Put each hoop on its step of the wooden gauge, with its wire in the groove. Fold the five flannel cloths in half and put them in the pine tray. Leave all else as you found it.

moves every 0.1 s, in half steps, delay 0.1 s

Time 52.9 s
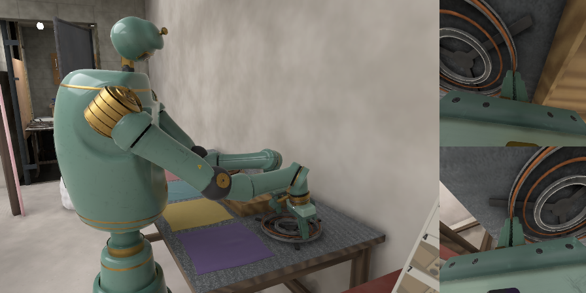C512 R571624485518598505473500596003e498564446 L558625532519598505473500596003e477572548

hold
R499500498500500500515 L500500500500500500515
hold
hold
R501498502
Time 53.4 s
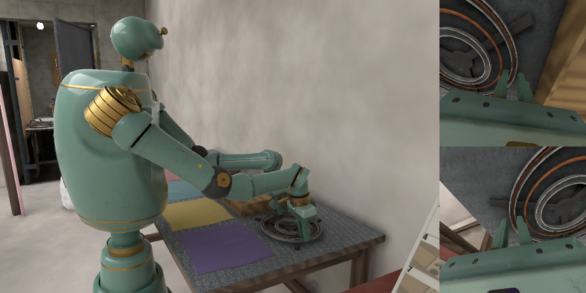C512 R571625484518598505473500596018e498563446 L558625532519598505473500596018e477572548

hold
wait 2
R498506501 L498504501
R499512503499502498500 L498508501
L500508500
L500502500
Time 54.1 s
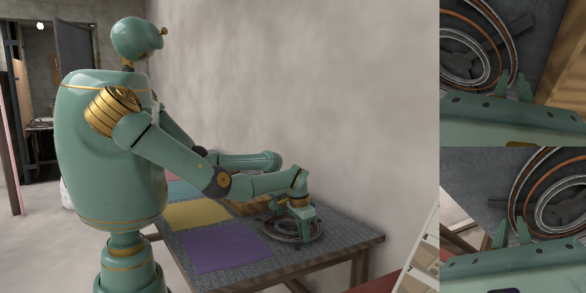C512 R571627485519598505474500597018e498563447 L558626532519598505473500596018e477572548

hold
R499500498
hold
R500500500500500500482 L500500500500500500482
hold
hold
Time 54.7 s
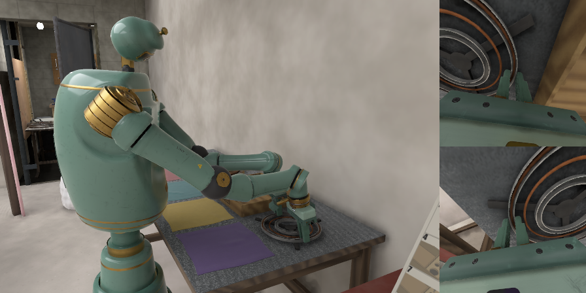C512 R571627485519598505474501597011e498564447 L558627532519598505473500596011e477572548

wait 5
R499498498
hold
hold
R500488500 L499488503
R500476500 L499476503
R499468498 L500468500
R499464498 L500464500
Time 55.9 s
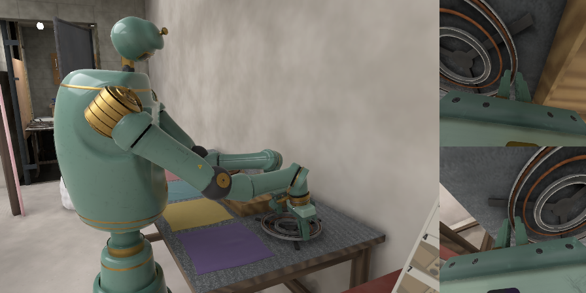C512 R571623485519598505474500597010e498564446 L558623532519598505473500596011e477572548

R502458499 L500458500
R502454499 L500456500e506496498
R499454498 L500454500
R500452500 L498452501
R502452499 L499452498
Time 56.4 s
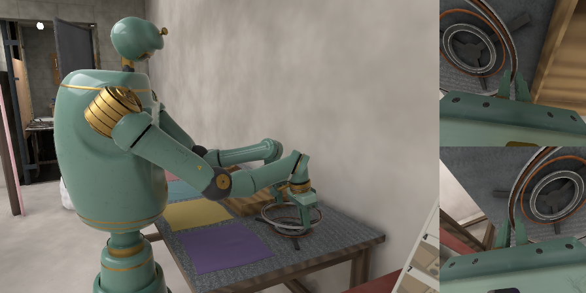C512 R571612485519598505474500597010e499564445 L558612532519598505473500596011e478571546

R502454499 L500454500
R500456500 L500456500
R500460500e508488497 L498460501
R500466500 L498464501
R500472500 L499472498
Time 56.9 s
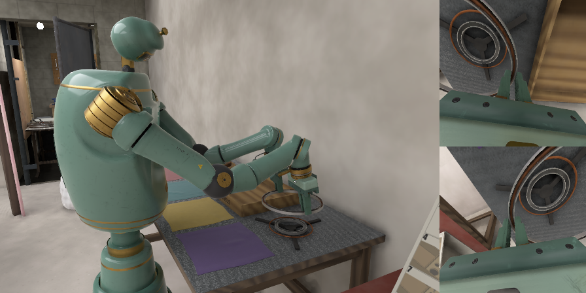C512 R571602485519598505474500596010e500562445 L558601532519598505473500596011e479569543

R500484500 L500484500
R500494500 L500494500
hold
hold
B499503501
B497511503
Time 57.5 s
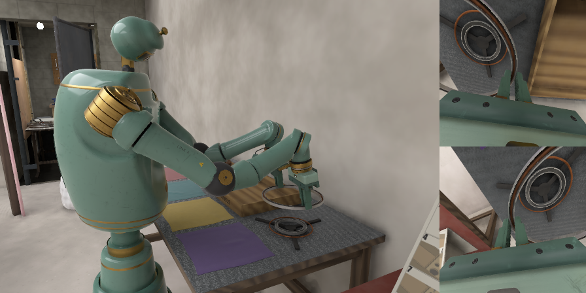C512 R571598485519598505474500596010e501561445 L558598532519598505473500596011e480568541

B495518505
B495518506
B497511504
hold
B500501500
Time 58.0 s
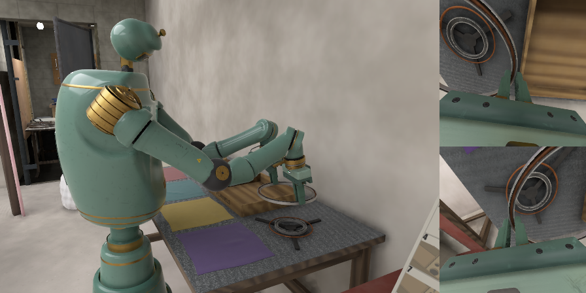C512 R568598494519598504472501596010e499561453 L554598542519598505472501596011e477568549

hold
B500502501
B499503501
B499504501
B499504501
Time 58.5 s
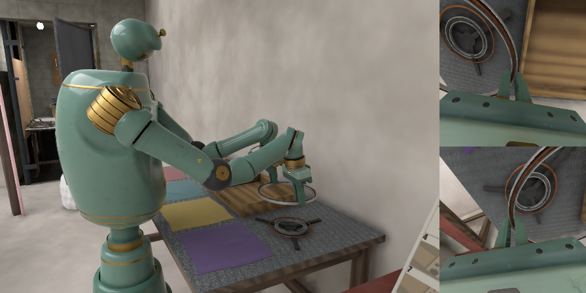C512 R569598495519598505472500596010e499561454 L554598542519598505472500596011e476568550

B499504501
R500498500 B499505501
B499506502
B498506502
B498506502
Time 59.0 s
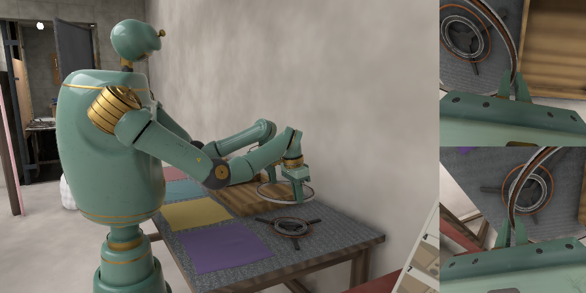C512 R568598498519598505471501596010e498561458 L553598545519598505471500596011e475568553

B498507502
B498508502
B498508502
B498509503
B498509503
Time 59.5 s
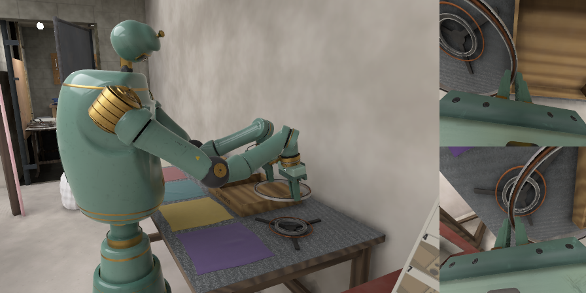C512 R566598503519598505471501596010e496561462 L551598550519598505470500595011e473568558

B498509503
B497509503
B497510503
B497510503
B497511503
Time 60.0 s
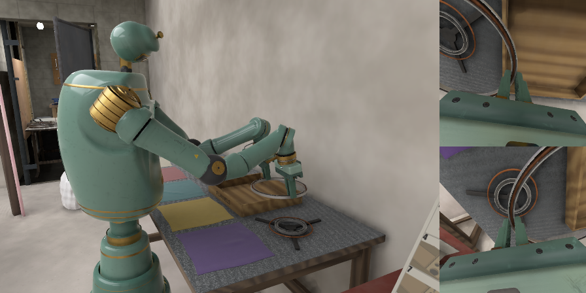C512 R564598509519598505470501595010e495561468 L549598556519598506469500595011e470568563

B497511503
B498511503
B498511503
B497510503
B497510504
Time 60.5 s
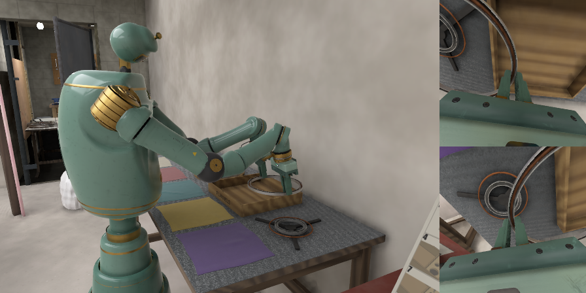C512 R562598517518598506469501595010e493561474 L546598564518598506468500595011e467568569

B497511504
B497511503
B497511503
B497511503
B497511503
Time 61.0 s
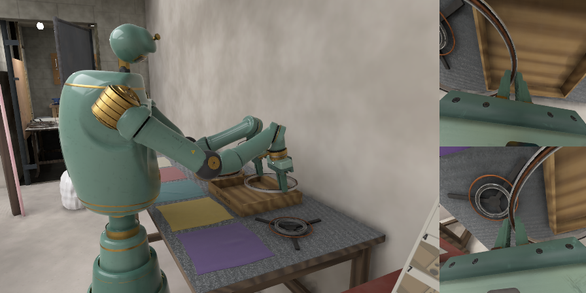C512 R559598524518598506467501595010e491561481 L543598571518598506467500594011e464568576

B498510503
B498510503
B497510503
B497510503
B498509503
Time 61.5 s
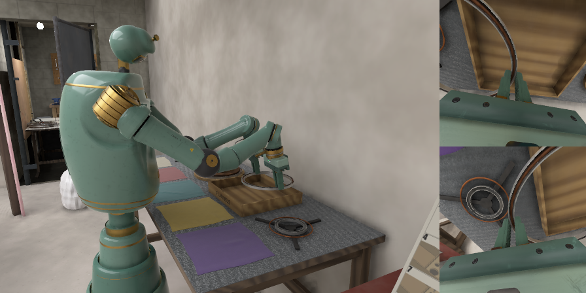C512 R557598530518598506466501594010e490561486 L540598576518598506466500594011e462568580

B498509503
B498509503
B498508502
B498508502
B498508502
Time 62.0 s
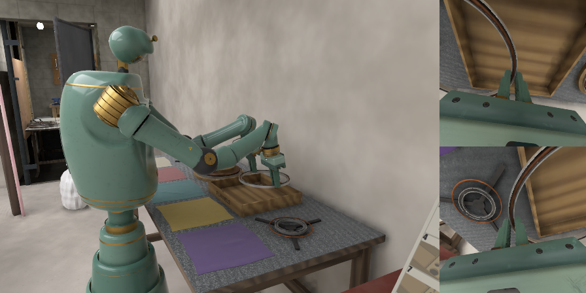C512 R555598536518598506465501594010e488561491 L538598582518598506465500594011e459568585

B498507502
B498506502
B498506502
B499505502
B499504501
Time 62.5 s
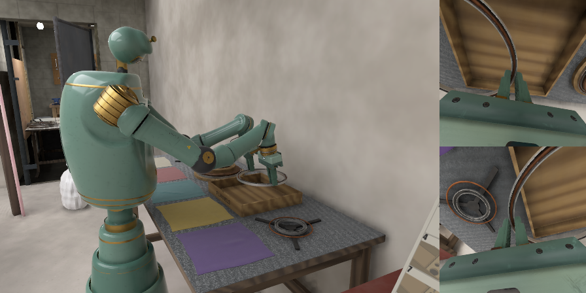C512 R553598541518598506465501594010e486561496 L535598587518598507464500593011e457568589

B499504501
B499504501
B499503501
B499502501
hold
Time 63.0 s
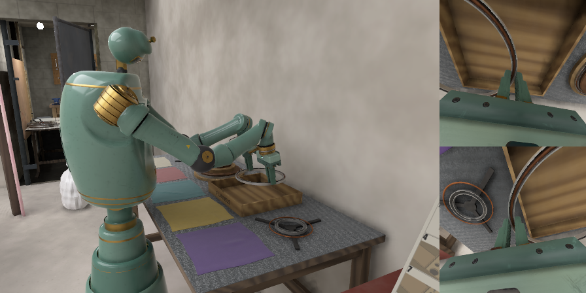C512 R552598543518598506464501593010e486561497 L534598589518598507464500593011e456568591

B500501500
B500502500
B498509503
B495520506
B492531509
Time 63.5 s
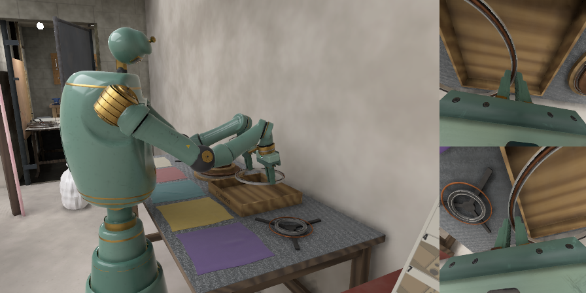C512 R551598546518598507464500593010e484561502 L533598592518598507463500593011e454568596

B490537511
B490536511
B492528509
B495518505
B498509503
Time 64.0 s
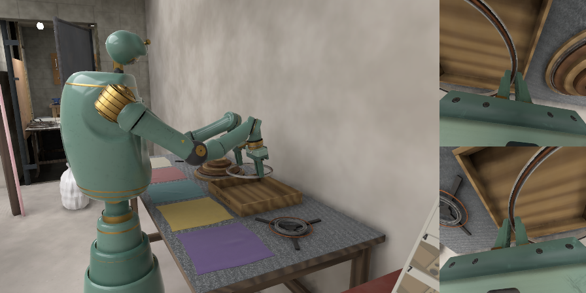C512 R543598567518598507461501592010e478561518 L523598612518598507460501592011e445568610

B499509503
B499517505
B498527508
B496536511
B495543513
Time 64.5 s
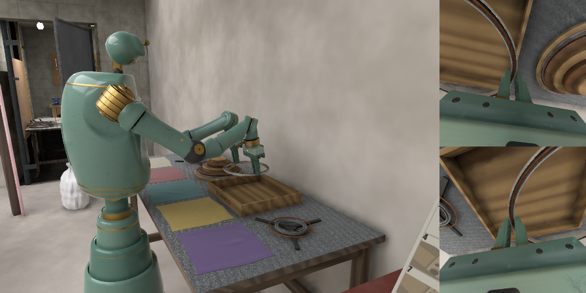C512 R539598579518598508459500591010e475561532 L518598624518598508458500591011e439568624

B495549514
B495553515
B494556516
B494557517
B494556517
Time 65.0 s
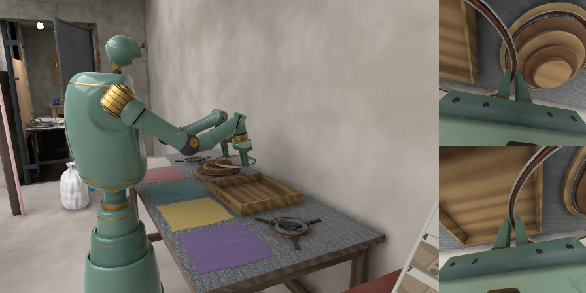C512 R527598613517598508454501589010e465561563 L504598657517598509453500588011e424568653

B494553516
B495548514
B496543512
B496536511
B497527508
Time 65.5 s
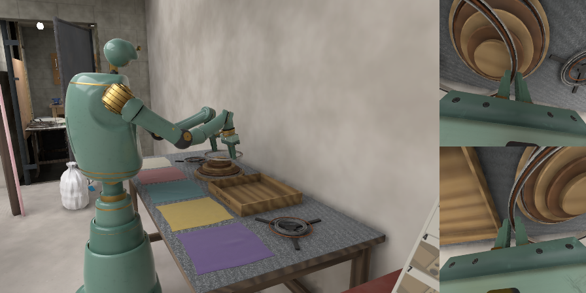C512 R515598645517598509449501586010e456561590 L489598687517598510449500586011e411568677

B499518505
hold
hold
hold
hold
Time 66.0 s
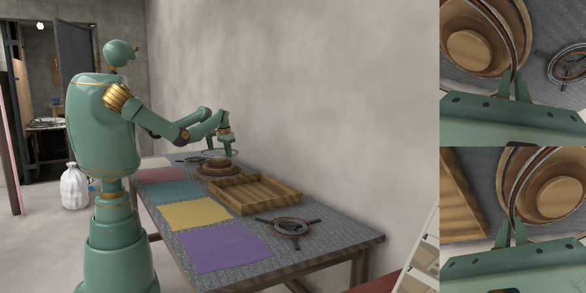C512 R512598652517598509448501585010e454561595 L486598694517598510448500585011e408568682

hold
hold
hold
R496516501 L496516501
R492536503 L492536503
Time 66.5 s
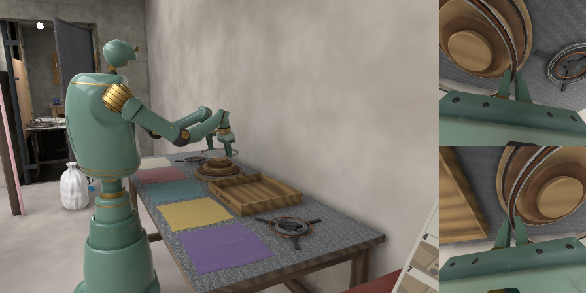C512 R512598652517598510448501585010e454561595 L486598694517598510448500585011e408568681

R494552502 L494552502
R498556501 L498554501
R498554501 L498554501
R498542501 L498544501
R499524498 L498524501
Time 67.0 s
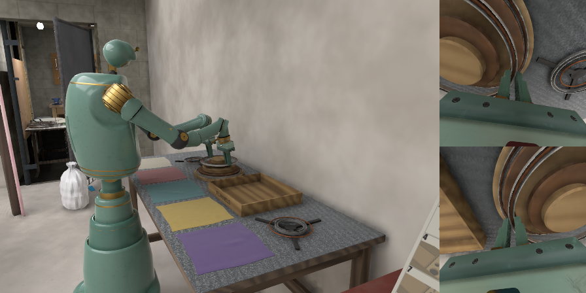C512 R511612652517598509448501586010e452564594 L485612694516598510448500585010e404572685

hold
R499500498
hold
L498500501
R500502500 L500502500
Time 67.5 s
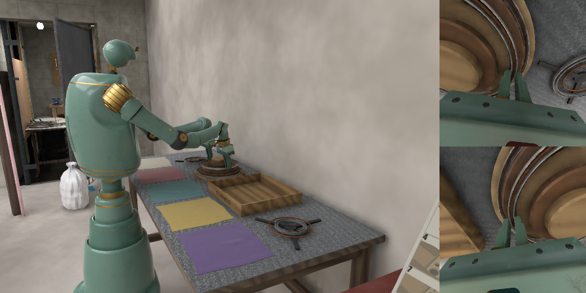C512 R510614652517598510448500586010e452564594 L485614694516598510448500585010e404572685

R500504500 L500504500
R500506500 L500506500
R500504500 L498506501
R500502500
R500500500500500500510 L498500501500500500510
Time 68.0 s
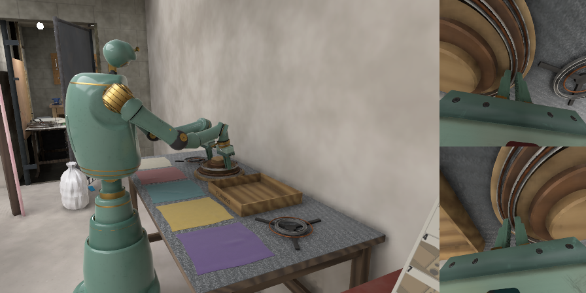C512 R510615652517598510448501586010e452564594 L485615694517598510448500585010e404572686

R500500500500500500505 L500500500500500500506
L500500500
hold
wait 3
R500478500 L500480500
R499456503500500500497 L500458500500500500496
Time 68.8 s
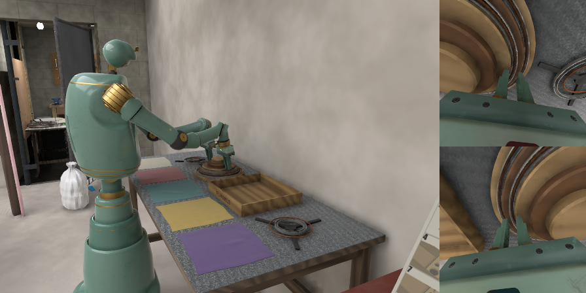C512 R511615652517598510448501585015e452564594 L484615694517598510448500585016e404572686

R496442508500498500500 L504444494500498500500
R491442516500496500500 L506442487
R486448528501494502500 L511446477500496500500e521478482
R485460535 L514458474e522478490
R490478525 L511476483501496502500e516484497
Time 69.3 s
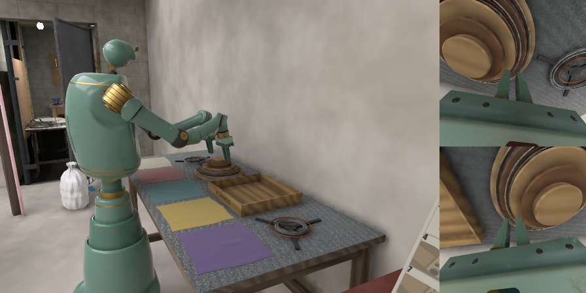C512 R509601657516598511445500584012e453560598 L486601691517598510446501584012e408568681

R495492510500498500500
L501500497500500500500
hold
hold
B500495499
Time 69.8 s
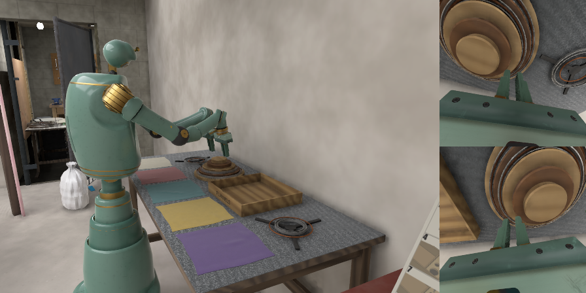C512 R508599659516598511445500583012e453560599 L487599690516598510445500584012e409567681

B501485496
B502474493
B503465490
B504456488
B504449486
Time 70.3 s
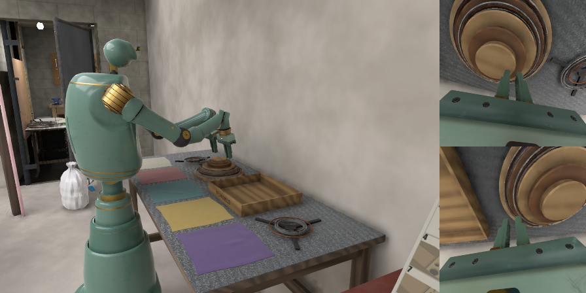C512 R514599645516598510447500585012e459560583 L495599676516598510447500585012e418567666

R499500498 B504444485
L499498498 B504440484
B504439483
B504440484
B504444485
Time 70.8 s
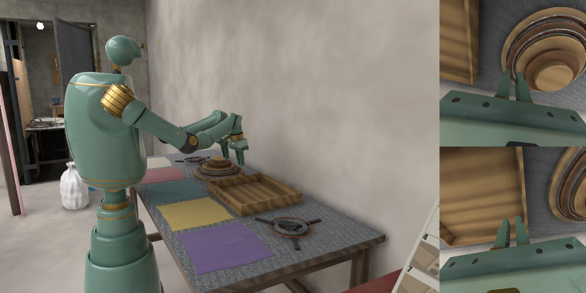C512 R529599608517598510452500588012e470560549 L511599640517598509452500588012e434567635

B504448486
B504455488
B503463490
B502473493
B501485496
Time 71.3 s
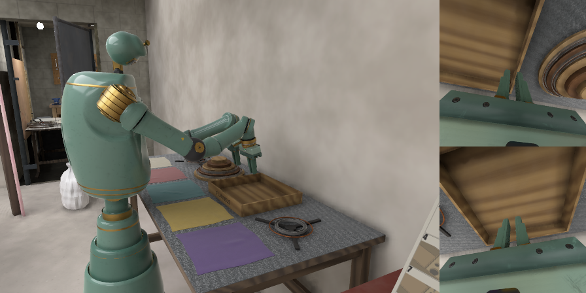C512 R539599579517598509456499590012e477560525 L523599612517598509456500590012e444567612

B501493498
B502490497
B504480494
B507468491
B509457488
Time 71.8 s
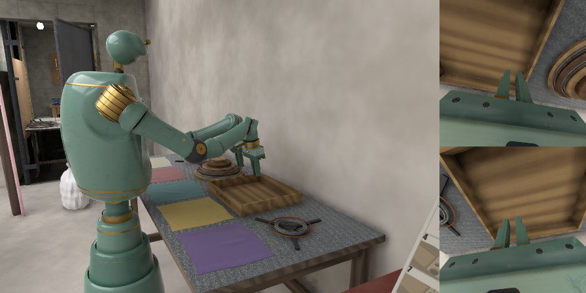C512 R542599569517598508457500590012e480560515 L527599603517598508458500591012e449567603

B511448486
B512443484
B513438483
B513436482
B513436482
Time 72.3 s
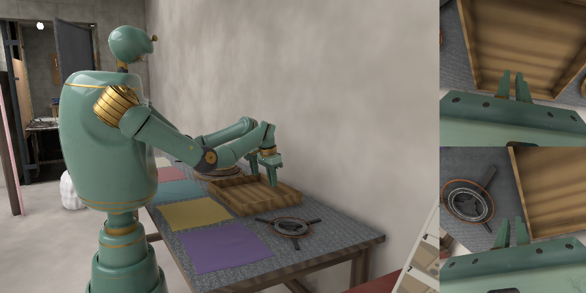C512 R555599537518598507462500592012e489560489 L541599572518598507462500593012e462567578

B512439483
B511447485
B510453487
B507464490
B505476493
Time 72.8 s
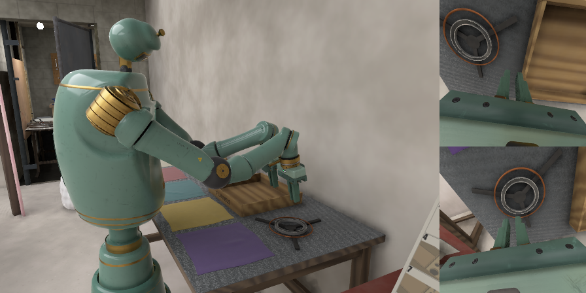C512 R567599500518598507467500594012e499560456 L555599535518598506468500595012e477567546

B503488497
hold
hold
hold
hold
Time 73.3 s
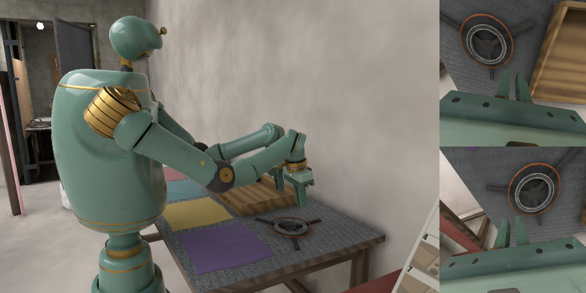C512 R569599492518598506468500595012e500560449 L557599527518598506469500595012e480567539

hold
hold
R500510500 L500510500
R501522497 L501522497
R503532497 L503532497
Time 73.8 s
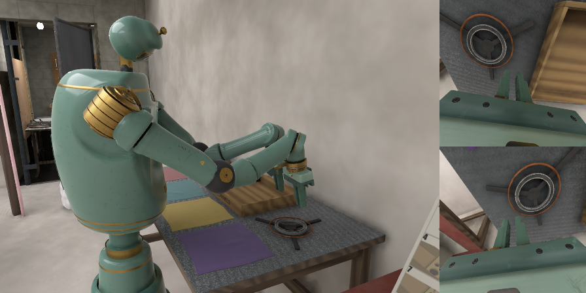C512 R569601492518598506468500595012e500560448 L558601527518598506469500595012e480567540

R503538497 L503538497
R503540497 L502542499
R503544497 L501544497
R503546497 L501546497
R501548497 L501546497
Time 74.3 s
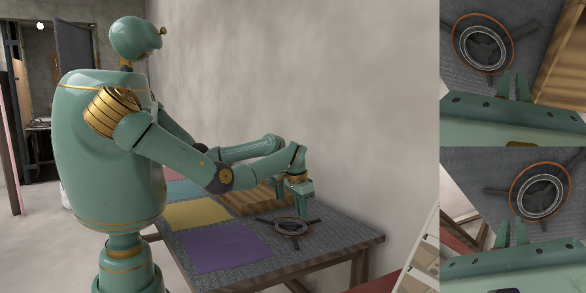C512 R570610492518598506468500595012e500561448 L558610526518598506469500595012e479568542

R499546498 L500546500
R500544500 L500546500
R500542500 L500542500
R500538500 L500538500
R500534500 L500534500
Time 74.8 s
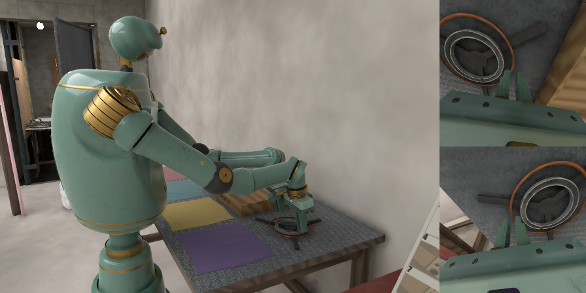C512 R570624491518598506468500595012e499561450 L559624526518598506469500595012e479568544

R500526500 L500528500
R500514500 L500514500
R499504498
hold
L498500501
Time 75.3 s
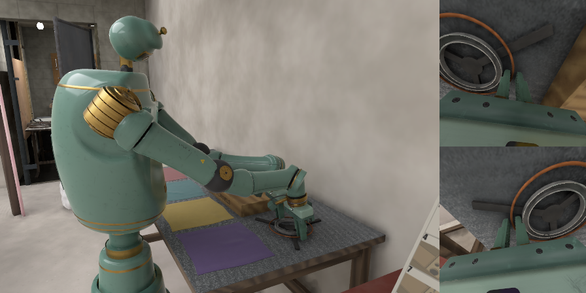C512 R570628491518598506468500595012e499561451 L559628526518598506469500595012e479568544

hold
R500500500500502500500 L499500498
R498500501498502501488 L501500496500500500488
L501500496
R500498500500500500500
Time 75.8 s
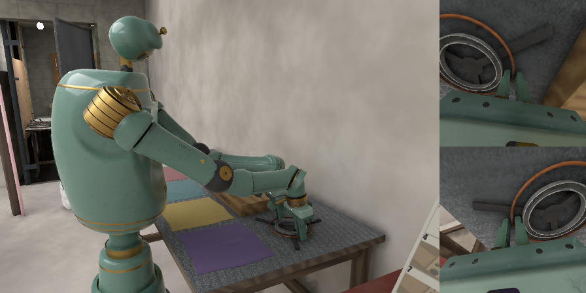C512 R570628491518598506469500595004e499560451 L559629526518598506469500595012e479568544

hold
hold
hold
hold
R499488503 L500488500
R499476503 L500476500
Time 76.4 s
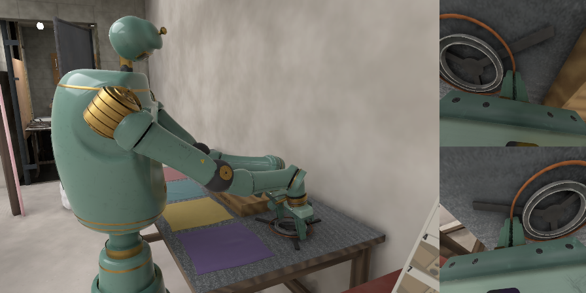C512 R570628491518598505469500595004e499560451 L559628526518598506469500595004e479568544

R498468501 L499468498
R500464500 L499464498
R500460500 L499458498
R498456501 L499454498e502498499
R498454501 L499454498
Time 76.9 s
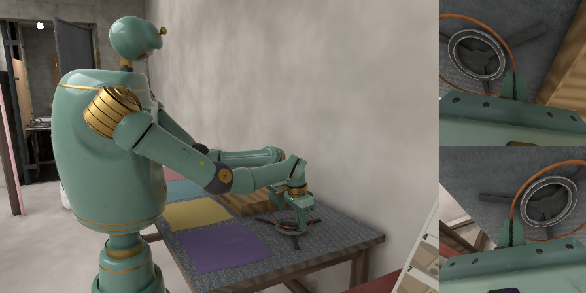C512 R570617491518598506469500595004e499562449 L559618526518598506469500595004e479569543

R500452500 L500452500
R500452500 L499452498
R500454500 L499454498
R500456500 L499456498
R501460502e508490497 L500460500
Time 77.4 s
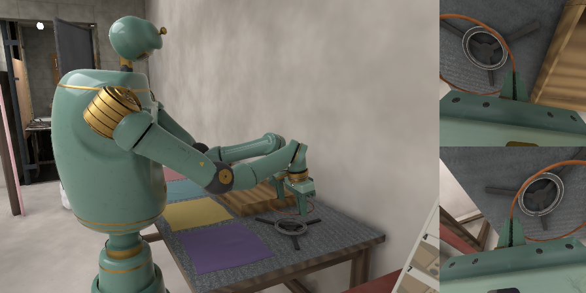C512 R570606491518598506469500595004e500561449 L559607526518598506469500595004e480568541

R499468503 L500466500
R500472500 L502472499
R498484501 L499482498
R498494501
L499500498
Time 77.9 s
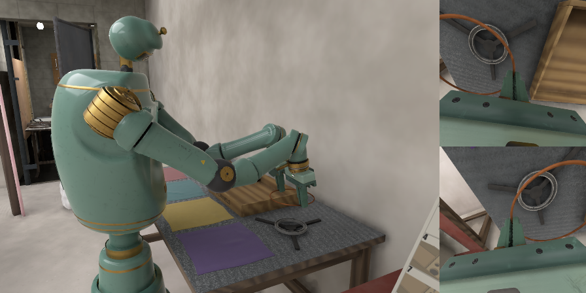C512 R570600491518598506469500595004e501559448 L558600526518598506469500595004e481566539

hold
hold
B499503501
B498509502
B496516504
B494523507
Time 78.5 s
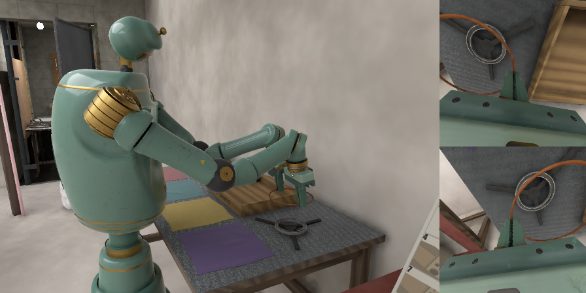C512 R569600495518598506469500595004e500559452 L557600530518598506468500595004e479566543

B493529508
B492534509
B490539511
B488544513
B487548514
